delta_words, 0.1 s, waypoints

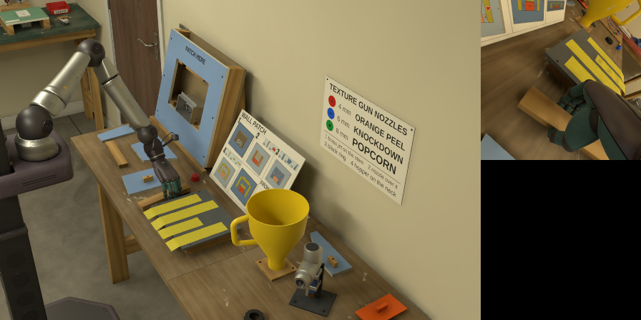R -249 1309 1865, 0 100 0, 65 0 -76, 33, tips 16 23 124, 21 71 125, 4 70 125, -13 69 122, -28 67 110. Base. Camera 1334, 0 53 85, 100 -1 0

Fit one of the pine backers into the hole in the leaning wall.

R up 20 cw 1 close 15t501520495i500488497m500494498r501496499l500500500 B500500500
